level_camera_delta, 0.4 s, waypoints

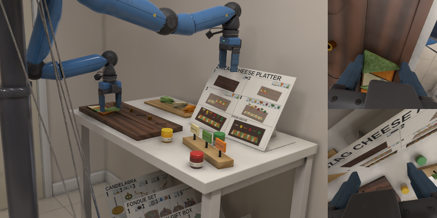R 271 248 1598, 0 100 0, 30 0 -95, 94. L -233 466 1711, 0 100 0, -80 0 -61, 72. Base. Camera 520, 1 26 96, 100 -2 0

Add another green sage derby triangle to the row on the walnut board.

R500500500 L499515501500500500499 B500500500
